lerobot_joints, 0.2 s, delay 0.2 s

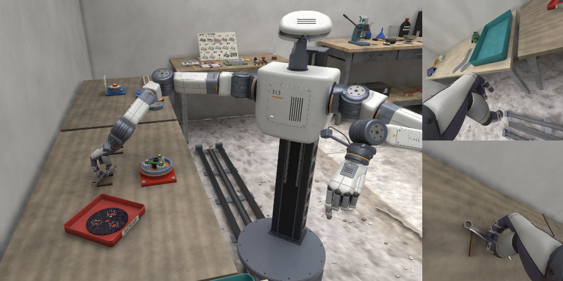R joints 94 70 -113 82 -125 70 -85, 554 -594 33, 0 0 -100, 34 -94 0, 8, tips 15 36 125, 24 59 125, 6 59 126, -11 43 56, -22 42 51. L joints 65 70 -57 125 64 -75 43, 499 270 163, 0 0 -100, -99 17 0, 32, tips 15 -14 124, 15 -79 126, 6 -43 74, -9 -40 66, -21 -39 60. Torso joints 611. Base. Camera 1263 345 705, -77 -47 -44, -52 86 -1
{"right_j1.pos": 94.0, "right_j2.pos": 70.1, "right_j3.pos": -113.3, "right_j4.pos": 82.0, "right_j5.pos": -125.1, "right_j6.pos": 69.5, "right_j7.pos": -84.8, "right_grip.pos": 9, "right_thumb_x.pos": 14.9, "right_thumb_y.pos": 35.5, "right_thumb_z.pos": 124.7, "right_index_x.pos": 24.0, "right_index_y.pos": 58.8, "right_index_z.pos": 125.1, "right_middle_x.pos": 6.0, "right_middle_y.pos": 58.7, "right_middle_z.pos": 125.9, "right_ring_x.pos": -10.5, "right_ring_y.pos": 42.7, "right_ring_z.pos": 56.1, "right_little_x.pos": -21.9, "right_little_y.pos": 41.7, "right_little_z.pos": 51.3, "left_j1.pos": 65.4, "left_j2.pos": 70.1, "left_j3.pos": -56.6, "left_j4.pos": 125.2, "left_j5.pos": 64.3, "left_j6.pos": -75.4, "left_j7.pos": 43.1, "left_grip.pos": 33, "left_thumb_x.pos": 14.6, "left_thumb_y.pos": -14.3, "left_thumb_z.pos": 124.4, "left_index_x.pos": 15.0, "left_index_y.pos": -79.2, "left_index_z.pos": 125.6, "left_middle_x.pos": 6.0, "left_middle_y.pos": -43.2, "left_middle_z.pos": 74.0, "left_ring_x.pos": -9.5, "left_ring_y.pos": -40.2, "left_ring_z.pos": 65.8, "left_little_x.pos": -21.1, "left_little_y.pos": -38.9, "left_little_z.pos": 59.8, "t1.pos": 610.5, "forward.pos": 0.0, "left.pos": 0.0, "turn_left.pos": 0.0}

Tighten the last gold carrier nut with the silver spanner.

{"right_j1.pos": 95.8, "right_j2.pos": 70.9, "right_j3.pos": -112.4, "right_j4.pos": 83.0, "right_j5.pos": -124.7, "right_j6.pos": 71.7, "right_j7.pos": -86.4, "right_grip.pos": 0, "right_thumb_x.pos": 16.9, "right_thumb_y.pos": 53.7, "right_thumb_z.pos": 118.3, "right_index_x.pos": 22.4, "right_index_y.pos": 50.6, "right_index_z.pos": 122.2, "right_middle_x.pos": 5.5, "right_middle_y.pos": 48.8, "right_middle_z.pos": 121.5, "right_ring_x.pos": -10.3, "right_ring_y.pos": 42.6, "right_ring_z.pos": 56.2, "right_little_x.pos": -21.4, "right_little_y.pos": 41.7, "right_little_z.pos": 51.3, "left_j1.pos": 65.4, "left_j2.pos": 70.2, "left_j3.pos": -56.6, "left_j4.pos": 125.3, "left_j5.pos": 64.3, "left_j6.pos": -75.3, "left_j7.pos": 43.1, "left_grip.pos": 33, "left_thumb_x.pos": 14.8, "left_thumb_y.pos": -13.8, "left_thumb_z.pos": 124.9, "left_index_x.pos": 15.0, "left_index_y.pos": -79.4, "left_index_z.pos": 125.7, "left_middle_x.pos": 6.0, "left_middle_y.pos": -43.3, "left_middle_z.pos": 74.0, "left_ring_x.pos": -9.5, "left_ring_y.pos": -40.4, "left_ring_z.pos": 65.7, "left_little_x.pos": -20.9, "left_little_y.pos": -38.9, "left_little_z.pos": 59.9, "t1.pos": 610.6, "forward.pos": 0.0, "left.pos": 0.0, "turn_left.pos": 0.0}
